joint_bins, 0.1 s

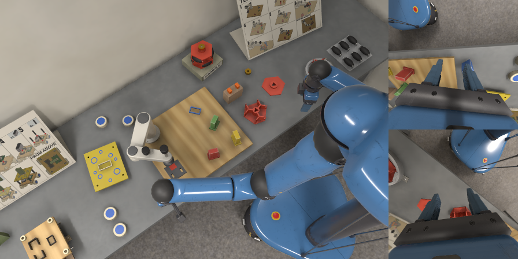R joints -26 -10 114 0 -103 -22, 341 -89 134, 0 0 -100, -75 66 0, 64. L joints 59 13 86 7 -103 -74, 320 564 130, 6 -12 -99, 28 95 -10, 50. Torso joints 819. Base. Camera 4 615 1400, 36 -19 -91, -57 -82 -5

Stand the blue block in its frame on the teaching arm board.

128 128 128 128 128 128 174 127 132 121 129 132 114 136 128 128 128 128
